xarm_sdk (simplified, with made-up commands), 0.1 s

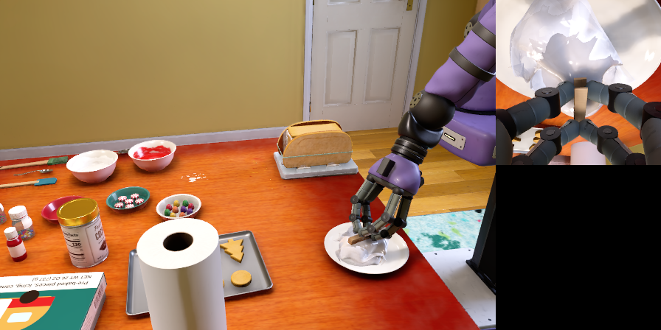R 448 300 61, 51 26 -82, -45 89 0, 5, tips 18 -9 147, 18 13 146, -18 6 148, -18 -6 147. Camera 726 894 527, -9 -88 -46, -99 12 -4
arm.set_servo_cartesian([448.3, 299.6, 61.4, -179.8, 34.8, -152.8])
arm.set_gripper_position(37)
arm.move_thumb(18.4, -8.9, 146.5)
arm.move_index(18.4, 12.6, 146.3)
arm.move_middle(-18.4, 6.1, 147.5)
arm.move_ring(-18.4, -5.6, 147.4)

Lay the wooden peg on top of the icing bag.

arm.set_servo_cartesian([448.4, 299.6, 61.3, -179.8, 34.8, -152.8])
arm.set_gripper_position(259)
arm.move_thumb(18.4, -29.9, 147.5)
arm.move_index(18.4, 32.6, 147.3)
arm.move_middle(-18.4, 31.1, 147.5)
arm.move_ring(-18.4, -31.6, 147.4)
